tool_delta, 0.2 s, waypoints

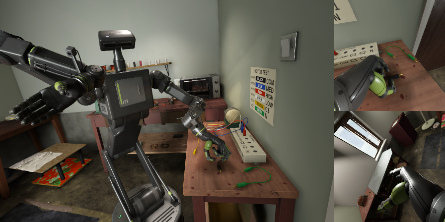R -318 47 384, 24 14 -96, -94 28 -20, 96, tips 15 -12 123, 21 106 124, 4 106 125, -13 107 122, -28 104 102. L 168 426 602, -6 86 -50, -99 -1 11, 11, tips 18 -28 107, 18 -66 108, 6 -43 74, -10 -40 66, -21 -39 60. Base. Camera 449, -3 27 96, 99 13 0

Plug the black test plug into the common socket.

R500499500t500500500i500500500 L502499517500500500499t500500500m500500500r500500500l500500499 B499501500
